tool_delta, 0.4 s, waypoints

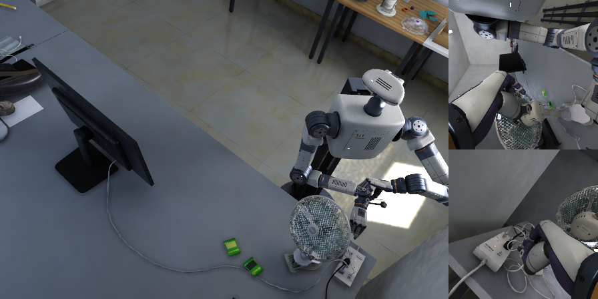R 774 1573 693, -19 81 -55, -27 -58 -77, 0, tips 21 44 80, 18 46 124, 6 43 74, -10 40 67, -22 39 60. L 719 1334 770, -58 70 -42, 66 9 -75, 15, tips 15 -26 125, 15 -68 125, 6 -43 74, -10 -40 66, -22 -39 59. Base. Camera 1688, 8 80 59, 100 -10 0

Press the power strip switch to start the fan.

R484486469500500500500t501501500i500502501m500500500r500500500l500500500 L500500500500500500499t500500499i499500500m500500500r500500500l501500500 B500500500
